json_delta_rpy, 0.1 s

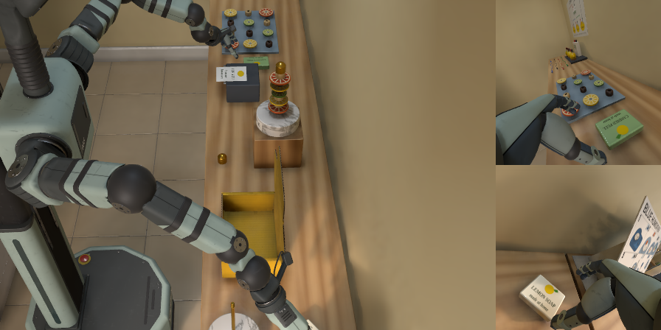R 626 -484 94, 16 14 -98, 59 -81 -2, 74, tips 13 -4 104, 19 82 105, 5 83 105, -9 34 56. L 529 575 83, 56 2 -83, 5 -100 0, 77, tips 13 5 104, 19 -84 105, 5 -84 105, -8 -34 56. Base. Camera 486 -1021 1219, 4 68 -74, 100 -5 0

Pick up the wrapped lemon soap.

{"right": {"position": {"x": -0.5, "y": 0.2, "z": -0.2}}, "left": {"position": {"x": 0.0, "y": 0.7, "z": -0.2}, "rotation": {"roll": -0.1, "pitch": 0.2, "yaw": 0.2}}}
